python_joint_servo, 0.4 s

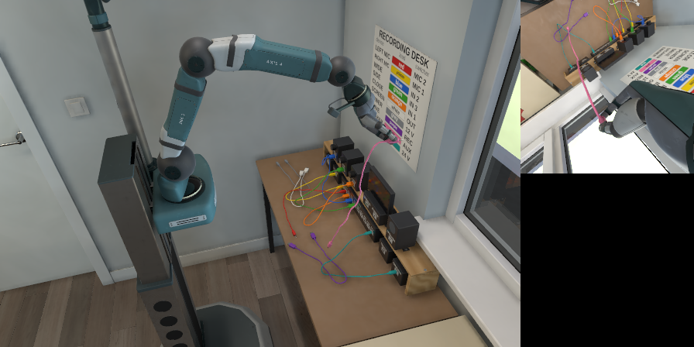R joints 14 16 90 38 -112, 647 -187 623, 49 -70 -52, 29 69 -66, 0, tips 8 35 124, 16 55 126, 6 46 62. Torso joints 802. Base. Camera 164 -1003 1219, 12 79 -60, 97 -21 -9
arm.servo_j([0.249, 0.278, 1.575, 0.663, -1.950])
arm.gripper.move(0.000)
arm.move_thumb(0.008, 0.035, 0.124)
arm.move_index(0.016, 0.055, 0.126)
arm.move_middle(0.006, 0.046, 0.062)
torso.move(0.802)
base.move(0.000, 0.000, 0.000)

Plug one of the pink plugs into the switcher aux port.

arm.servo_j([0.313, 0.406, 1.423, 0.683, -1.955])
arm.move_thumb(0.013, 0.046, 0.122)
arm.move_index(0.018, 0.046, 0.123)
arm.move_middle(0.006, 0.045, 0.063)
